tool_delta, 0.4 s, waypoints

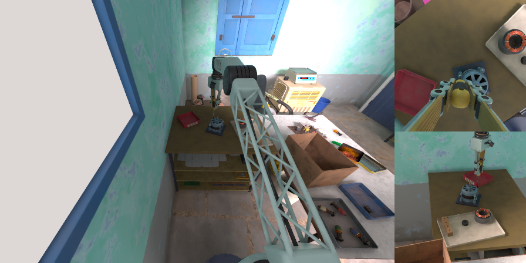R 151 618 1055, 0 100 0, 71 0 -71, 29. Base. Camera 837, 0 66 75, 100 0 0

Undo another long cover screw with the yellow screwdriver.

R500500497500500487471 B500500500
